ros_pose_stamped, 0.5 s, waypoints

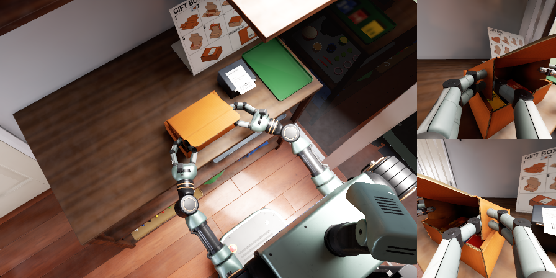R 566 -120 967, 86 52 -3, 51 -86 -8, 1, tips 0 -9 147, 12 9 147, -12 10 146. L 566 102 967, 86 -51 -3, -50 -86 8, 2, tips 0 12 146, 12 -7 146, -12 -7 146. Base. Camera 191 260 2089, 28 -20 -94, -58 -82 1
right_pose: {position: {x: 0.5661, y: -0.1197, z: 0.9671}, orientation: {x: -0.698, y: -0.166, z: -0.664, w: 0.212}}
right_gripper: {position: 0.0012}
right_thumb: {thumb_x: 0.0000, thumb_y: -0.0090, thumb_z: 0.1469}
right_index: {index_x: 0.0115, index_y: 0.0085, index_z: 0.1467}
right_middle: {middle_x: -0.0115, middle_y: 0.0101, middle_z: 0.1459}
left_pose: {position: {x: 0.5660, y: 0.1025, z: 0.9667}, orientation: {x: 0.698, y: -0.162, z: 0.666, w: 0.209}}
left_gripper: {position: 0.0016}
left_thumb: {thumb_x: 0.0000, thumb_y: 0.0116, thumb_z: 0.1464}
left_index: {index_x: 0.0115, index_y: -0.0068, index_z: 0.1462}
left_middle: {middle_x: -0.0115, middle_y: -0.0074, middle_z: 0.1459}
base: {forward: 0.0000, left: 0.0000, turn_left: 0.000}

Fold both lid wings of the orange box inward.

right_pose: {position: {x: 0.5553, y: -0.1182, z: 0.9646}, orientation: {x: -0.698, y: -0.173, z: -0.660, w: 0.217}}
right_gripper: {position: 0.0216}
right_thumb: {thumb_x: 0.0000, thumb_y: -0.0213, thumb_z: 0.1462}
right_index: {index_x: 0.0115, index_y: 0.0203, index_z: 0.1465}
right_middle: {middle_x: -0.0115, middle_y: 0.0223, middle_z: 0.1462}
left_pose: {position: {x: 0.5635, y: 0.0992, z: 0.9645}, orientation: {x: 0.697, y: -0.168, z: 0.663, w: 0.215}}
left_gripper: {position: 0.0199}
left_thumb: {thumb_x: 0.0000, thumb_y: 0.0210, thumb_z: 0.1457}
left_index: {index_x: 0.0115, index_y: -0.0191, index_z: 0.1464}
left_middle: {middle_x: -0.0115, middle_y: -0.0193, middle_z: 0.1462}
base: {forward: 0.0000, left: -0.0002, turn_left: 0.000}
